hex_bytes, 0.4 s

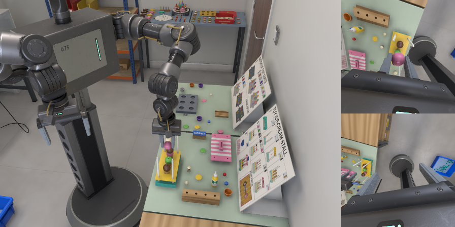R -333 580 626, 1 100 0, -94 1 -34, 110. L -26 794 797, 1 100 -1, -99 1 12, 32. Base. Camera 1019, -1 62 78, 100 2 0

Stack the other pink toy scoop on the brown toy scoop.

8047EB8048008008000007F17F27FC800800800CBF81880080F
